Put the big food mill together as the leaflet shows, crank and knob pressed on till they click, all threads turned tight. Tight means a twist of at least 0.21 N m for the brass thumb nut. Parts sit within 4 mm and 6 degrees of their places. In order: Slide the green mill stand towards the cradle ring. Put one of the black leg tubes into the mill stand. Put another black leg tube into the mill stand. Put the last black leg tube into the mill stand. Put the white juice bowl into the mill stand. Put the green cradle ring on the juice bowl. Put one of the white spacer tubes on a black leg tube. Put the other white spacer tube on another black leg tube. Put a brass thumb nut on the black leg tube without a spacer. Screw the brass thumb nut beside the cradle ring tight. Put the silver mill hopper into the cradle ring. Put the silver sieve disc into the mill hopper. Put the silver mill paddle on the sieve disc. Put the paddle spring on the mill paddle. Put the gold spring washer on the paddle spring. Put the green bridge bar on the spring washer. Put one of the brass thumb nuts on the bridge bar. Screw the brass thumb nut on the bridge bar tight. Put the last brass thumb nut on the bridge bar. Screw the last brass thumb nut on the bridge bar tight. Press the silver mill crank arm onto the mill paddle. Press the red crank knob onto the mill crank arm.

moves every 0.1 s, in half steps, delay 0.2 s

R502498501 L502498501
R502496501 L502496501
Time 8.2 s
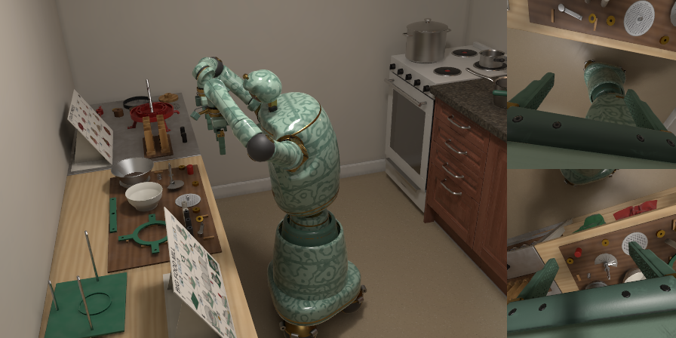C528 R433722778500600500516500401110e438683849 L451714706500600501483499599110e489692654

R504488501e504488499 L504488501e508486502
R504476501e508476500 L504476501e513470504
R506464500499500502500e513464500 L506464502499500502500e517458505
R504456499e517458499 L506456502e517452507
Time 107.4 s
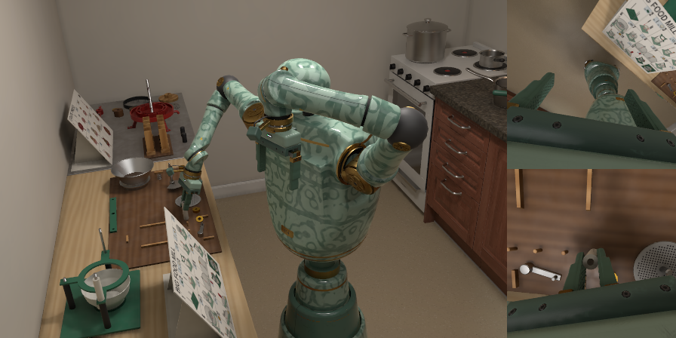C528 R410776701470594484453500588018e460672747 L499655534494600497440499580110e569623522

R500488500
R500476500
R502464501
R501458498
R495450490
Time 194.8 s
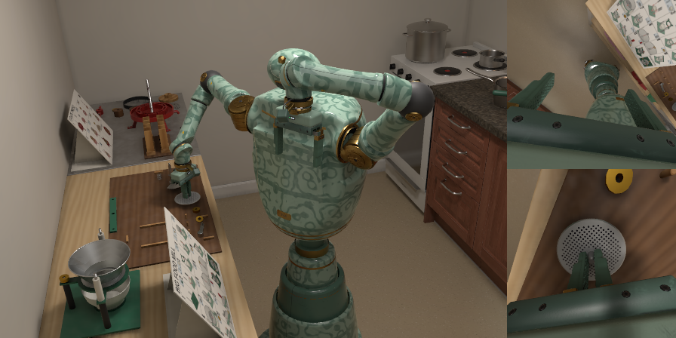C528 R409781735499600500446500416011e444671766 L513655558494600495425499567110e584622561

R445426419e463502483
R431438398500498500500e438516471
R423448387e422528460
R421454382498498499500e410534444
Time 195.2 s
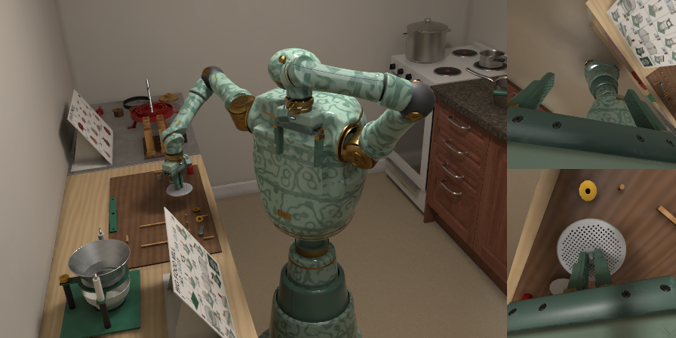C528 R403768727499600501447500415011e443668765 L513655558494600495425499567110e584622561

R419454379e411536435
R421454382499498502500
R419452381
R423454383499498502500
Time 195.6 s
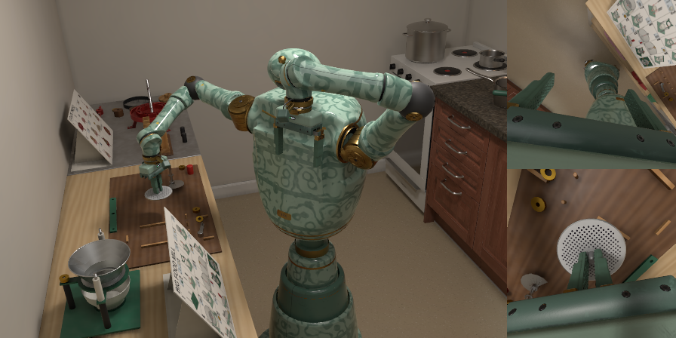C528 R385756700500600500448501415011e425674754 L513655558494600495425499567110e584622561

R421454382
R420454384500498500500
R422452384
R429448395499498502500
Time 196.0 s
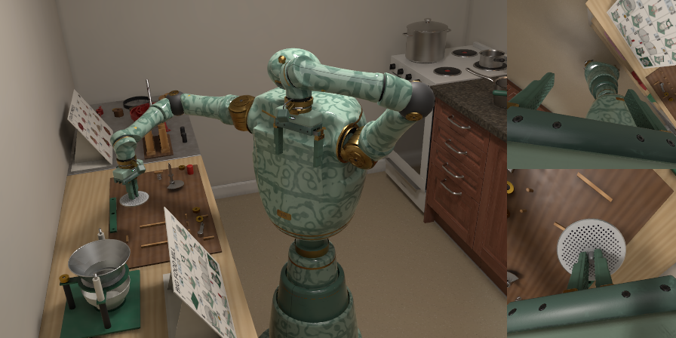C528 R367746675500600500448500414011e409681734 L513655558494600495425499567110e584622561

R438444408
R455446436
R472454462501498504500
R486472485
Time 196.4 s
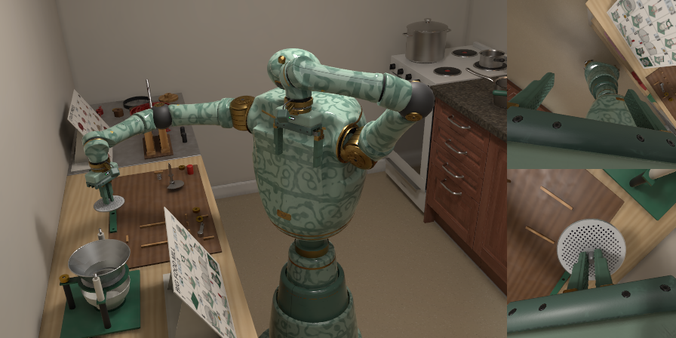C528 R352736653501600500449501414011e399682708 L513655558494600495425499567110e584622561

hold
R499498502500500500500
hold
hold
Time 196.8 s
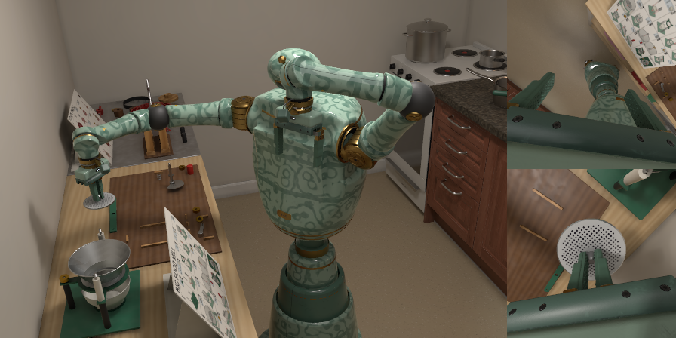C528 R349729647499600501450500413011e398679700 L513655558494600495425499567110e584622561

hold
hold
hold
R501500502
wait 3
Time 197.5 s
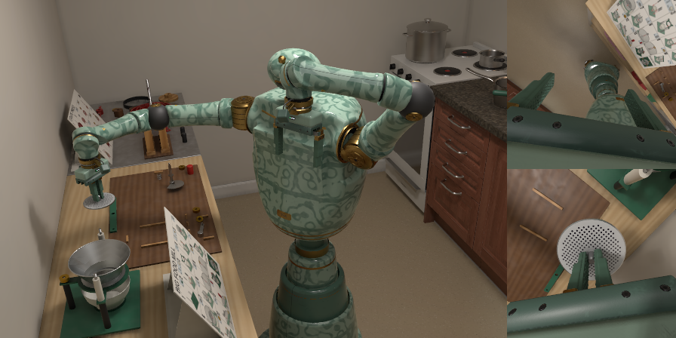C528 R349730648499600501450500413011e398679700 L513655558494600495425499567110e584622561

B501502502
B505507508
B511514516
B517520523
B521525529
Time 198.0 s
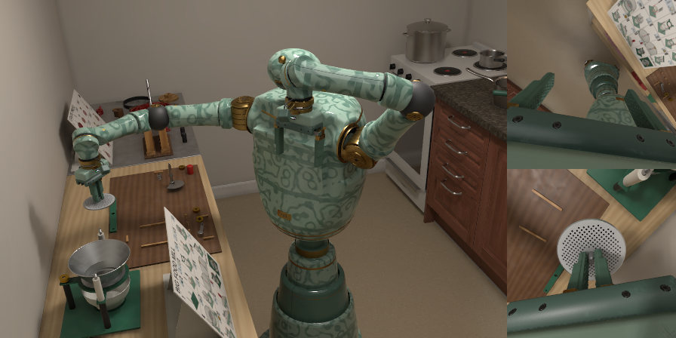C528 R349730646499600500451500413011e398679698 L514655557495600495425499566110e585622560

B523529532
B523530533
B522528532
B520524528
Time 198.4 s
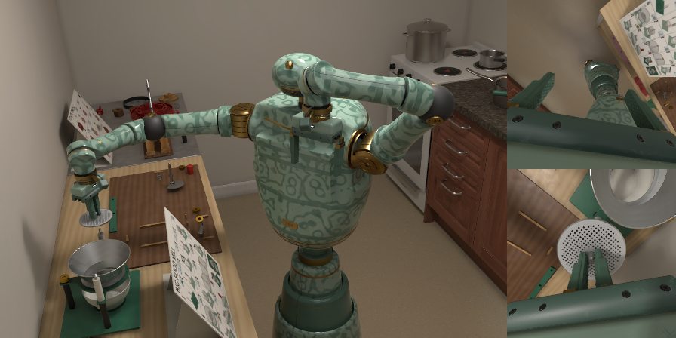C528 R353730618499600501458500409011e398679675 L524655543495600495420499560110e596622552

B516519522
B511513515
hold
hold
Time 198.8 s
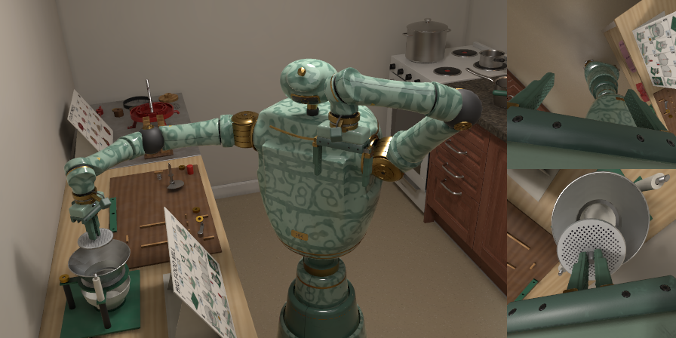C528 R360730589499600501466501406011e400679650 L537655529495600495415499553110e607622545

hold
hold
hold
hold
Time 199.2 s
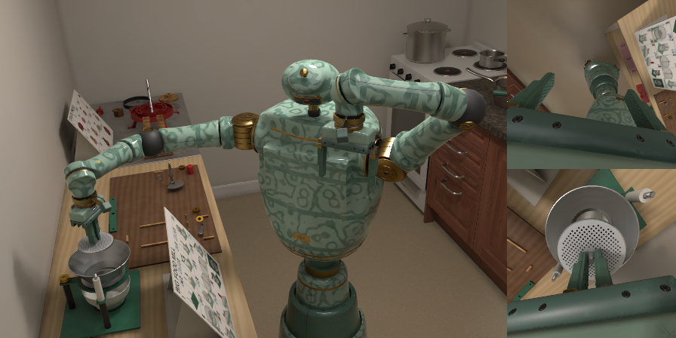C528 R361730587499600501467500406011e400679647 L538655528495600494415499552110e608622544

hold
hold
hold
hold
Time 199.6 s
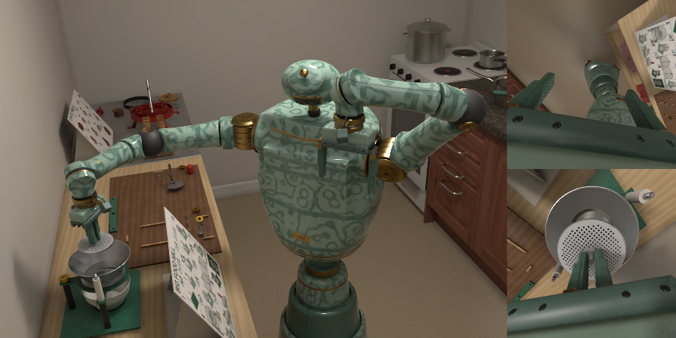C528 R361730586499600501467500406011e400679647 L539655528495600495415499552110e608622544

R502524501500494500500
R500552500500486500500
R501572498500474500500
R501578496500466500500
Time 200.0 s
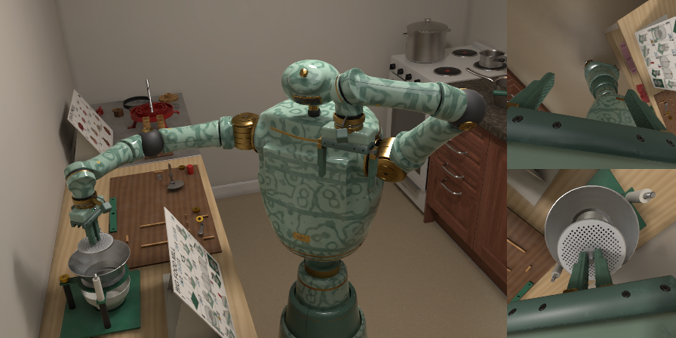C528 R361731586499600501468500405011e400680647 L539655528495600495415499552110e608622544

R501574496500470500500
R502562499500480500500
R502536501
hold
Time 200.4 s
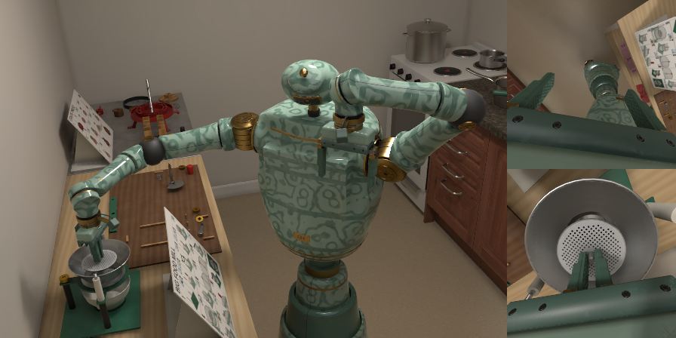C528 R361748586499600501488501401011e401686646 L539655528495600495415499552110e608622544

hold
hold
hold
R500502500500498500500
R500508500
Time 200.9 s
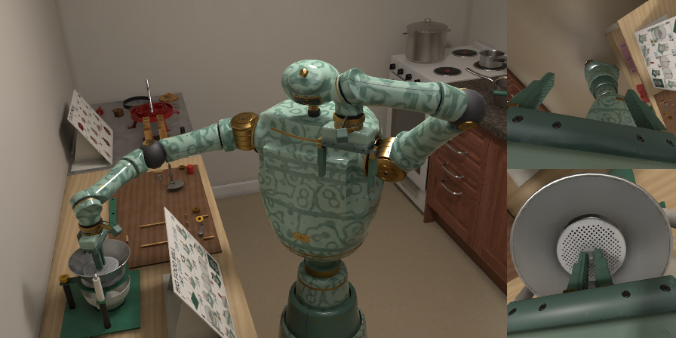C528 R361752586499600501492501400011e401688645 L539655528495600494415499552110e608622544

R502510501
R502506501
R502506501
R500510500
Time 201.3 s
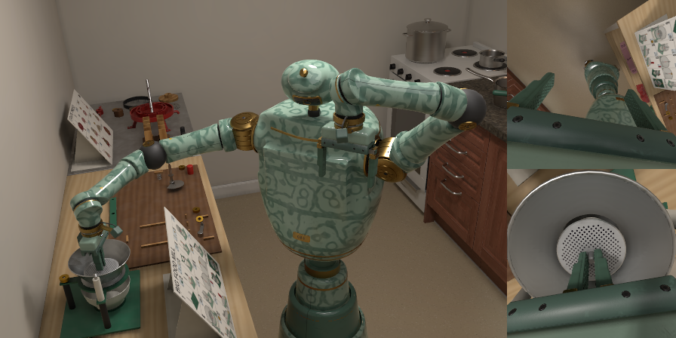C528 R361754586499600501493501400011e401689645 L539655528495600494415499552110e608622544

R500516500499500502500
R500522500
R502526501
R502526501
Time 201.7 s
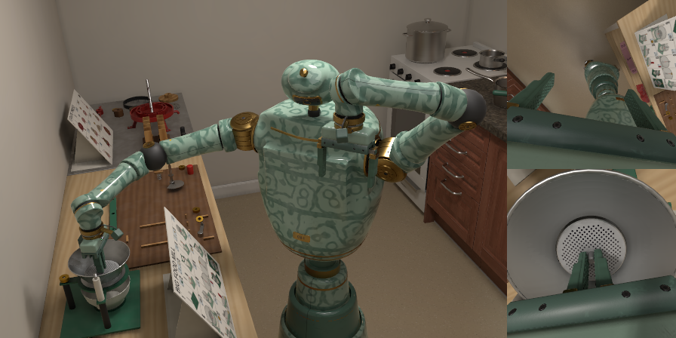C528 R361756586499600501493501400011e401690645 L539655528495600494415499552110e608622544

R500520500
R500514500
hold
hold
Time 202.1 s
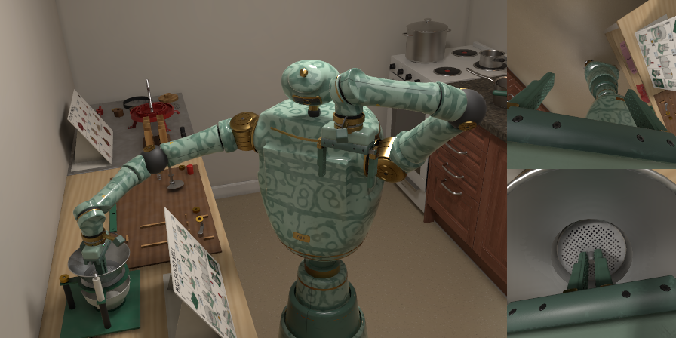C528 R361762586498600501493501400011e402693644 L539655528495600494415499552110e608622544

R500500500500500500524
hold
hold
hold
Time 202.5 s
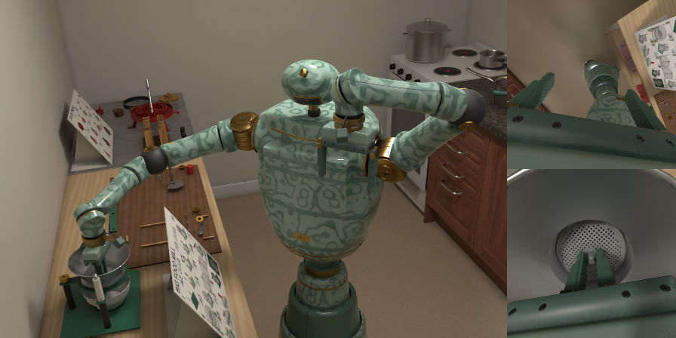C528 R361763585499600501493501400032e402693644 L539655528495600494415499552110e608622544

R501494502
R501472502
R501444504500502500500
R504422516500504500500
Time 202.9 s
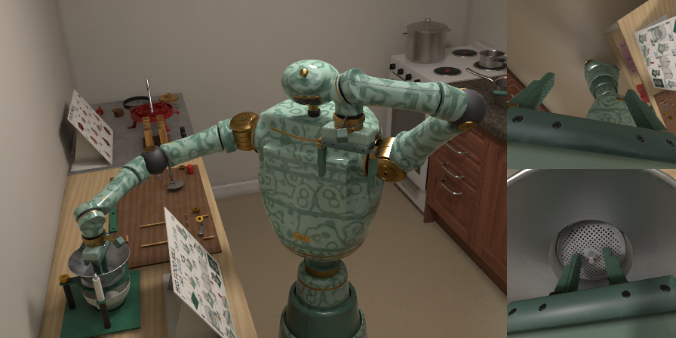C528 R361762586499600501493501400035e402693644 L539655528495600495415499552110e608622544

R506412535500508500500
R511412568500516500500
R515420601501524498500
R519434625501530498500
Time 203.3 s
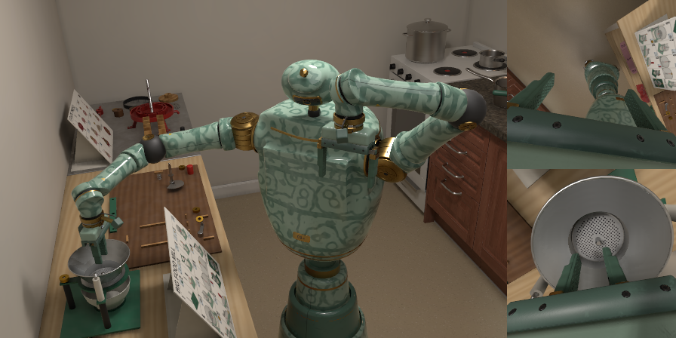C528 R362748589498600501490500401035e400686650 L539655528495600495415499552110e608622544

R521448638501534498500
R522462642501536498500
R522472642501536498500
R522484642501534498500
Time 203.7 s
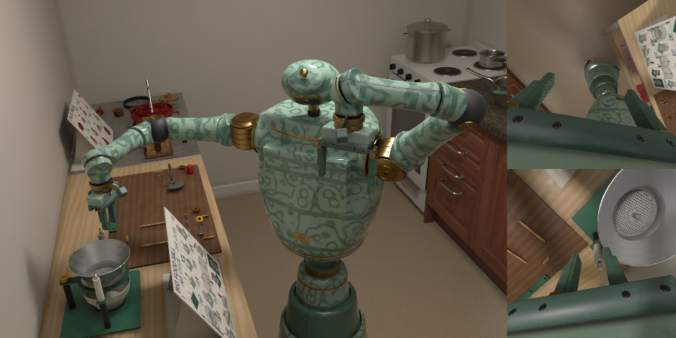C528 R366733617498600500467500406035e402679675 L539655528495600495415499552110e608622544

R522494642501534498500
R522502642501534498500
R521506644501536498500e579488593
R522512642502536499500e580494581
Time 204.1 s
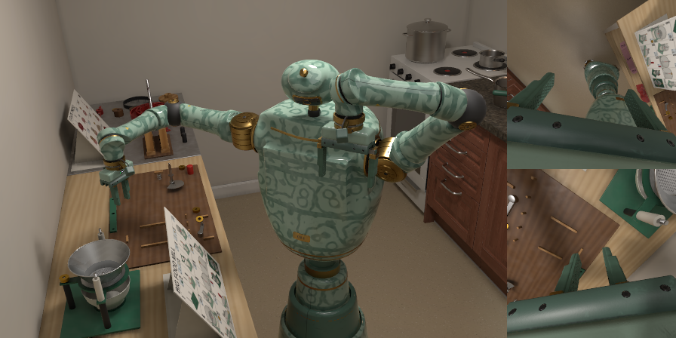C528 R370730646499600500444499417035e414676700 L539655528495600495415499552110e608622544

R522518640500534500500e580494568
R522522640500534500500e582496560
R520522640500534500500e581500552
R520526640502534499500e571504540
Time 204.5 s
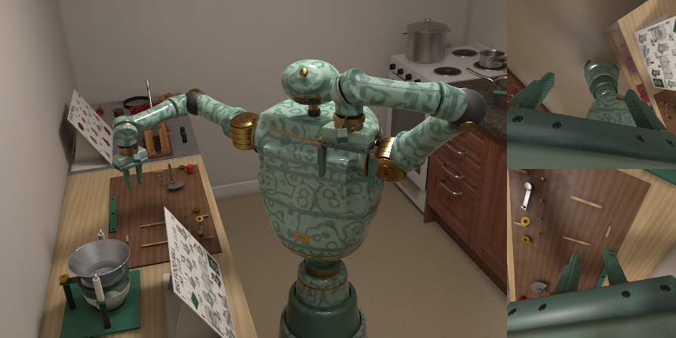C528 R375733676499600500425499434035e431674718 L539655528495600495415499552110e608622544

R522528640502534499500e565506532
R520528640500534500500e559508526
R520530640500534500500e552508520
R521530638502534501500e540512514
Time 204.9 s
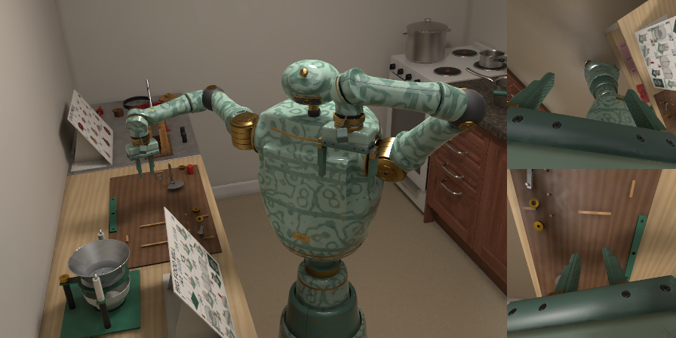C528 R380739706500600501411500455035e447675727 L539655528495600495415499552110e608622544

R520528640502534501500e524516509
R520526640502534501500e517518505
R521526638502534501500e498520501
R518524627502532501500e487516496
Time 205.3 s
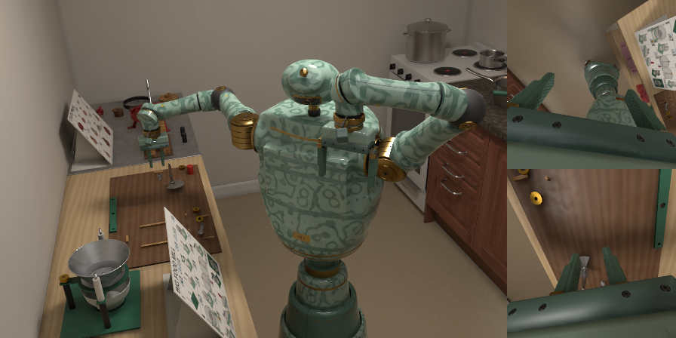C528 R385745736500600500402500479035e456677731 L539655528495600494415499552110e608622544

R514520613502528501500e473518492
R509516582502520501500e474518490
R506512550502512501500
R501506523
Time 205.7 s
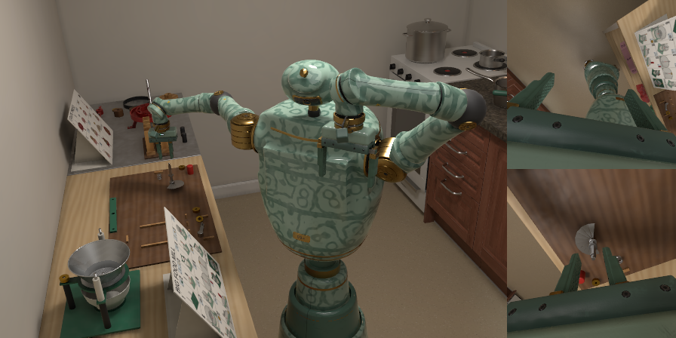C528 R389750762500600501400500501035e454681730 L539655528495600494415499552110e608622544

R498500506
hold
hold
hold
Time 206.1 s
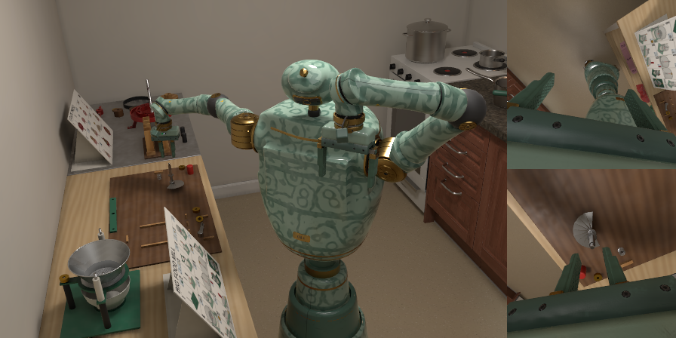C528 R390751766500600501400500504035e451683729 L539655528495600494415499552110e608622544

hold
hold
R499500498
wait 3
R499512502
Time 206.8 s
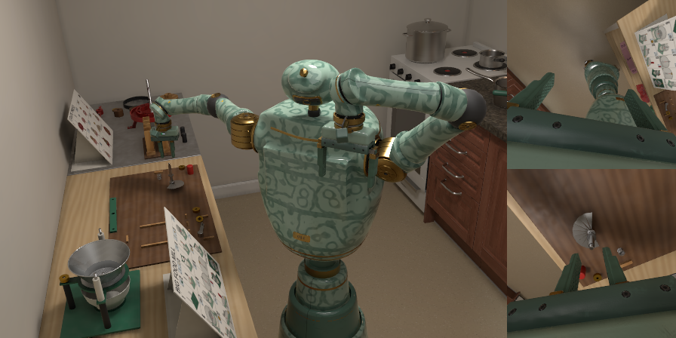C528 R390751766500600502400500504035e451683729 L539655528495600494415499552110e608622544

R499528502
R499544502
R499556502
R499558502
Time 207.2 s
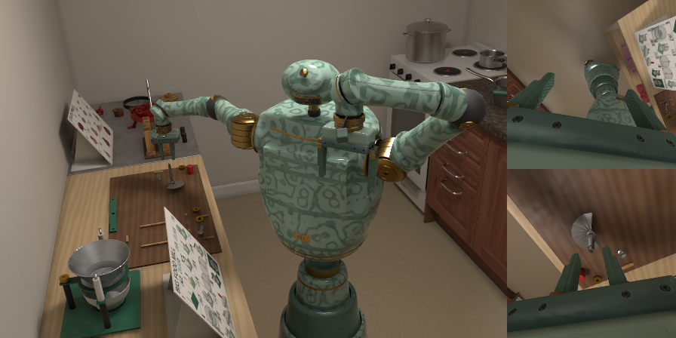C528 R389755766500600502400500504035e450685729 L539655528495600494415499552110e608622544

R500552500
R500538500
R502522501500500500465
R502510501
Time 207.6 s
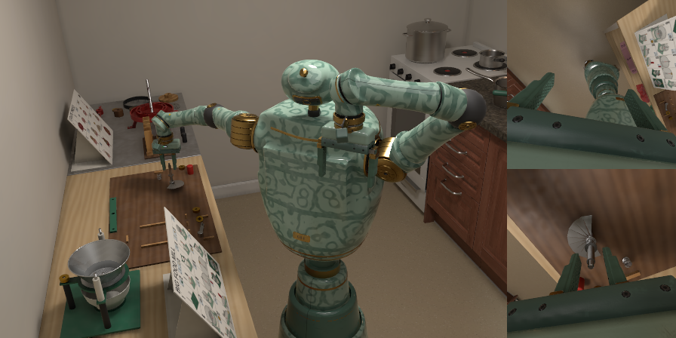C528 R389767766500600502400500504035e447692726 L539655528495600494415499552110e608622544

hold
hold
R500498500
R500486500
R500474500
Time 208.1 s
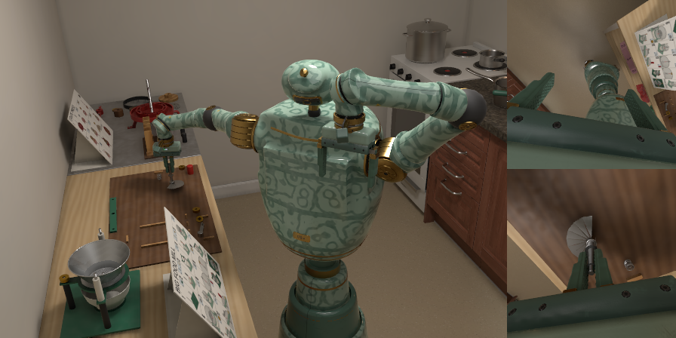C528 R390769767500600502400500504011e446694725 L539655528495600494415499552110e608622544

R500460500
R501452498e514478510
R498446485
R496442465
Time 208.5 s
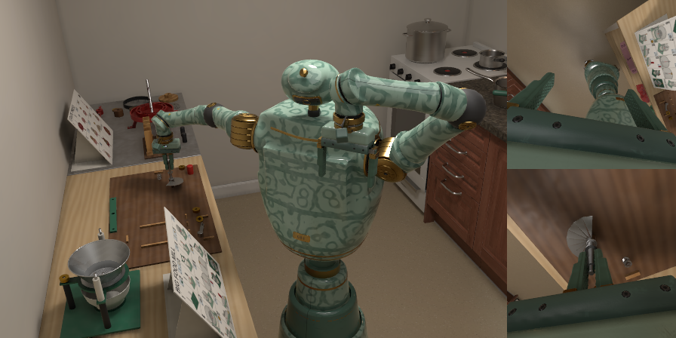C528 R389764767500600502400500504011e447690727 L539655528495600494415499552110e608622544

R492440431
R486442400
R481448375e519470508
R480452365498502499500e508478502
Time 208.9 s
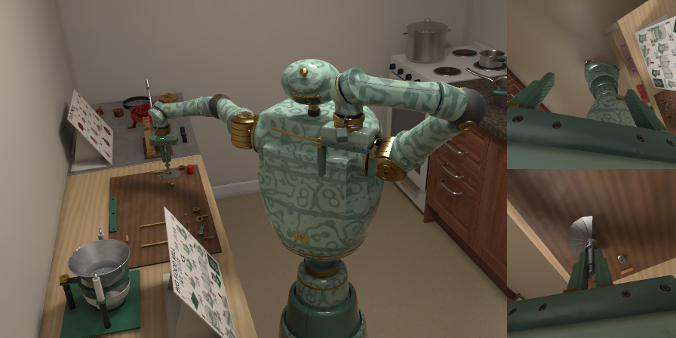C528 R388752759500600502400500504011e454683730 L539655528495600494415499552110e608622544

R480454360e492484498
R480454358e477484493
R478454358e464484487
R478454358e449486481
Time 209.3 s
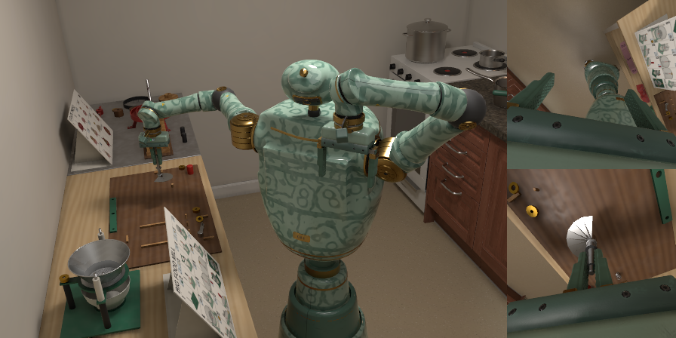C528 R384743735499600502400499505011e456677731 L539655528495600494415499552110e608622544

R478454358e440492476
R479454356498502499500e432494469
R480454358e424496460
R480454358e417498450
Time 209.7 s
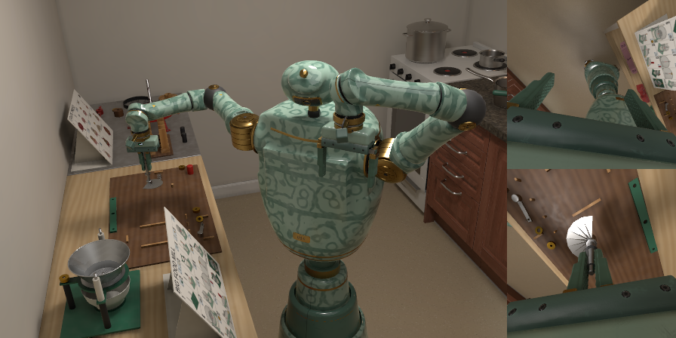C528 R379732702499600502400499505011e447674727 L539655528495600494415499552110e608622544

R478452360e415498441
R478454360e411498427
R480454360e414500418
R480454360e416506406
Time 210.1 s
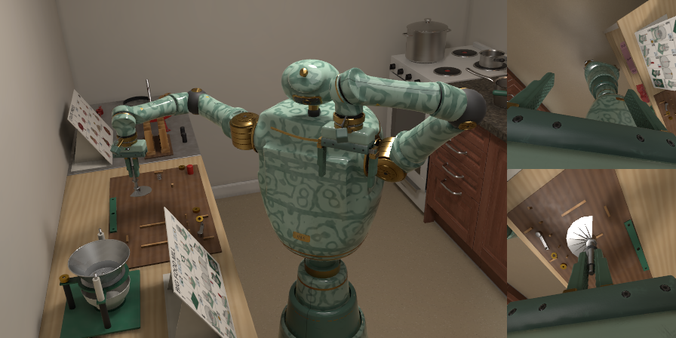C528 R374723672500600501400500506011e430673717 L539655528495600494415499552110e608622544

R482458361
R480462360
R482474361500502500500
R480484360
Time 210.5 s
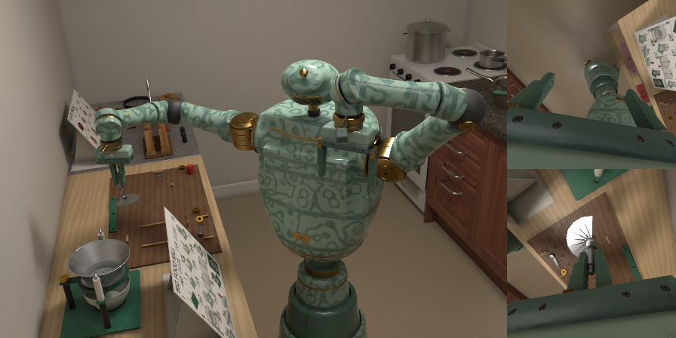C528 R369713642500600501400500506011e412674698 L539655528495600494415499552110e608622544

R480500360e465498373
R481516363e478486374
R480536373e489496384
R482558388
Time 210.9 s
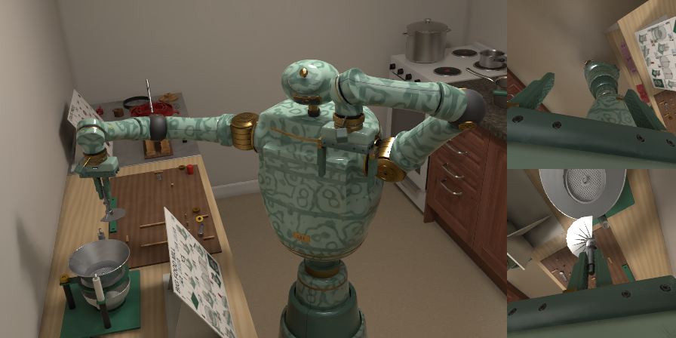C528 R366710616500600501400500507011e401677670 L539655528495600494415499552110e608622544

R487576419
R492586450
R496582480
R497568497
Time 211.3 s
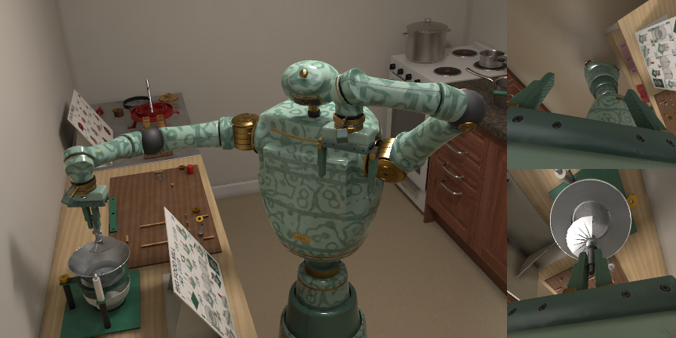C528 R362722588500600502400500507011e400679648 L539655528495600495415499552110e608622544

R499540504
R499514504
hold
hold
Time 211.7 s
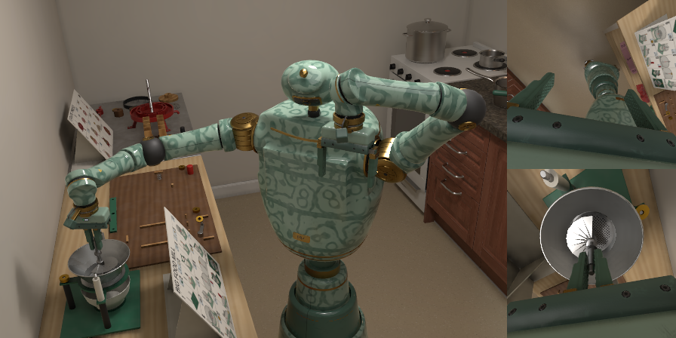C528 R361736585499600501400499507011e401686645 L539655528495600494415499552110e608622544

hold
hold
R501498502
hold
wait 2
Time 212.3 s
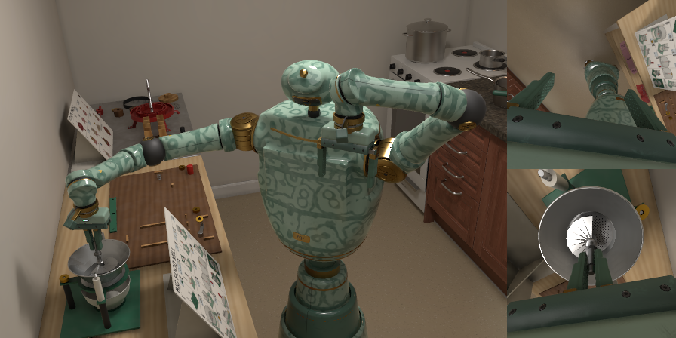C528 R361736585499600501400499507011e401686646 L539655528495600495415499552110e608622544

R502504501
R502510501
R502512501
R500508500
R500506500
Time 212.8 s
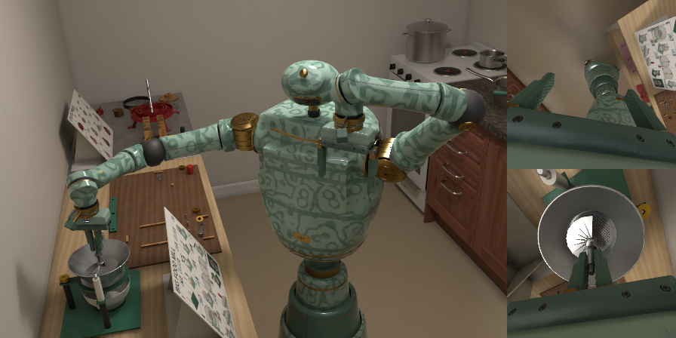C528 R361737586499600501400499507011e401687646 L539655528495600495415499552110e608622544

R502508501
R502512501
R499516502
R499520502
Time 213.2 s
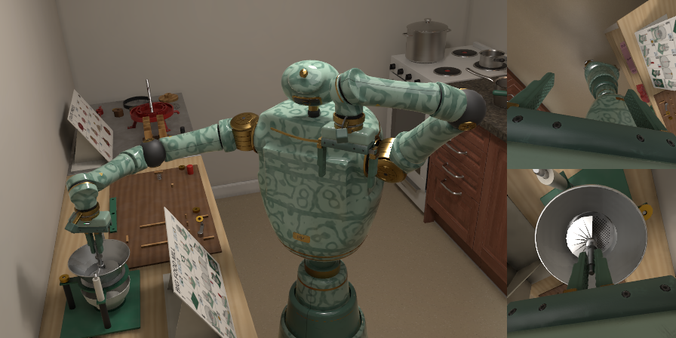C528 R361739585499600501400499507011e401688646 L539655528495600494415499552110e608622544

R502520501
R502514501
R500508500
hold
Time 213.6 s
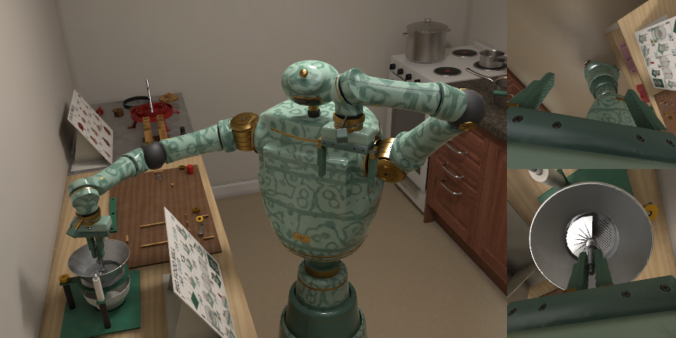C528 R361744586499600501400499507011e401690646 L539655528495600494415499552110e608622544

hold
hold
R499500502500500500524
hold
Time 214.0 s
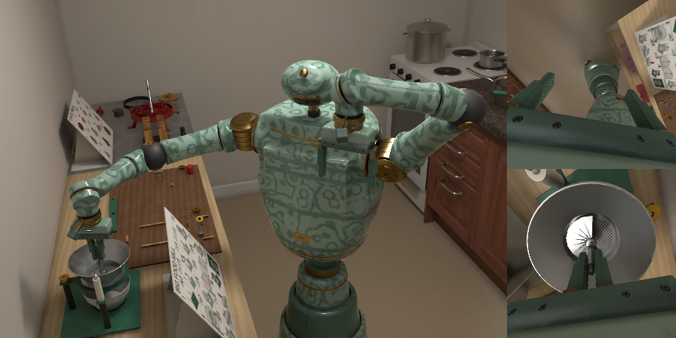C528 R361745586499600501400499507011e401690646 L539655528495600494415499552110e608622544

hold
R502500501
R502488501
R502466501
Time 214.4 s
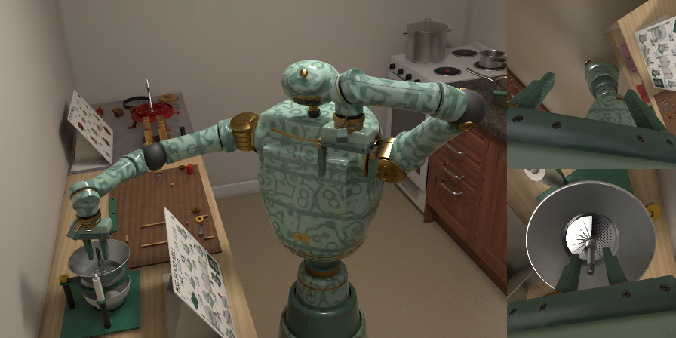C528 R361745586499600501400499507035e401690646 L539655528495600495415499552110e608622544

R500446508
R500434521
R499434546500496500503
R498444577500494500500
